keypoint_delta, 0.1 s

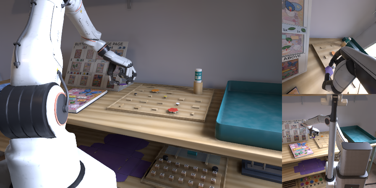R -107 296 1072, 1 100 1, 99 -1 14, 18, tips 24 39 155, 25 92 157, 9 64 89, -14 61 79, -31 60 72. Base. Camera 353, -1 31 95, 100 4 0

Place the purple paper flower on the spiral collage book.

R444500506514500501484501497t500505499i500495498m500500500r500500500l501500500
